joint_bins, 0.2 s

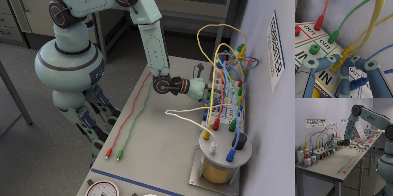R joints 17 53 104 -37 -63 95, 668 -77 110, 93 27 -25, 31 -94 12, 5, tips 0 -16 146, 4 5 142, -6 6 143. Torso joints 289. Base. Camera 602 -827 756, -23 69 -69, 95 31 -1

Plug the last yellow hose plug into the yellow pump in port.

128 128 128 128 128 128 7 128 112 140 146 138 146 111 138 146 128 128 128 128
